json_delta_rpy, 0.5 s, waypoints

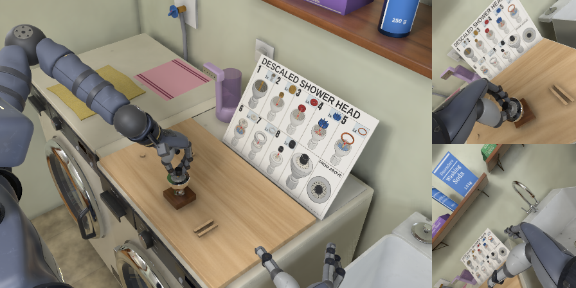R 457 -273 316, 50 86 -10, 86 -51 -7, 96, tips 15 -12 123, 21 106 124, 4 106 125, -13 107 122, -28 104 102. L 495 184 129, 0 0 -100, -100 -5 0, 12, tips 14 -33 124, 25 -60 126, 6 -60 125, -10 -42 56, -22 -42 51. Camera 89 -569 930, 44 63 -64, 82 -57 0

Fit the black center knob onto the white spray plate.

{"right": {"position": {"x": 0.1, "y": -0.1, "z": -0.1}}, "left": {"position": {"x": 0.1, "y": 0.0, "z": -6.0}, "grip": 0.00, "thumb": {"thumb_x": 1.7, "thumb_y": -18.1, "thumb_z": -6.1}, "index": {"index_x": -2.4, "index_y": 11.5, "index_z": -3.9}, "middle": {"middle_x": -0.4, "middle_y": 7.8, "middle_z": -3.8}, "ring": {"ring_x": -0.1, "ring_y": 0.2, "ring_z": 0.2}, "little": {"little_x": 0.5, "little_y": 0.4, "little_z": 0.8}}}
